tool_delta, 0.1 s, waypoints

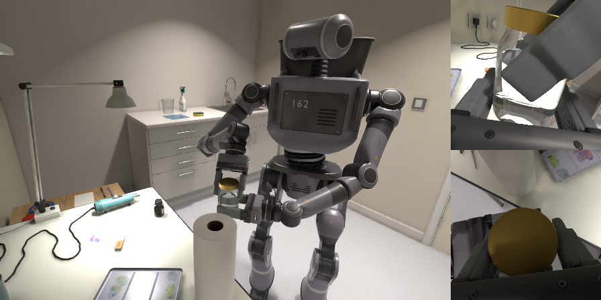R 19 369 644, -15 82 -56, -96 2 27, 66. L 7 411 652, -97 1 26, 26 -1 97, 70. Camera 566, 1 33 94, 100 -3 0

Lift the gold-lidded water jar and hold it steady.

R500500500499501501523 L501501500500500501490
